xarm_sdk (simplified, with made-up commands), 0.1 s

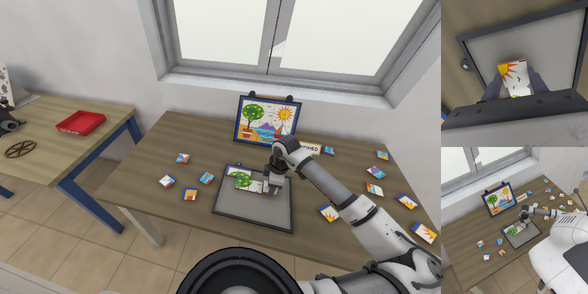R 654 -81 42, 1 -1 -100, -100 -1 -1, 54. Base. Camera 248 21 634, 68 18 -71, 26 -97 0
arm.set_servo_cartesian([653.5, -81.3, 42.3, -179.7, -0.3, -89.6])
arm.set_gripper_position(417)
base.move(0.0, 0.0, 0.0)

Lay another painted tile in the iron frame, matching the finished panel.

arm.set_servo_cartesian([653.7, -81.8, 39.3, -179.7, -0.3, -89.9])
arm.set_gripper_position(347)
base.move(-0.2, -0.2, 0.0)
